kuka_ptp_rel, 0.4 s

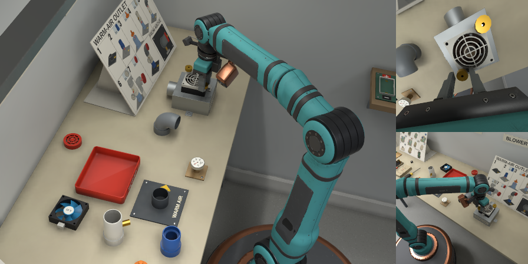R joints 43 -8 107 0 81 148, 433 -353 112, 0 0 -100, -19 -98 0, 34. Camera 187 1046 1326, 12 -69 -71, -96 -25 8

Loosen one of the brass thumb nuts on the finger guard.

PTP_REL {A1 -0.09, A2 -0.08, A3 0.11, A4 -0.12, A5 -0.15, A6 -30.98}
GRIP(0.0)
